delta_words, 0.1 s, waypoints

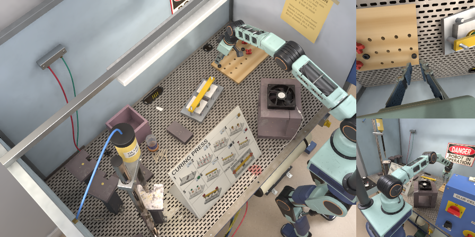R 59 1666 1331, -26 95 17, -57 0 -82, 26. Base. Camera 1746, -8 86 51, 100 9 0

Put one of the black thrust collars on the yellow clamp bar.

R left 1 down 1 near 1 tipaway 0 B500500500
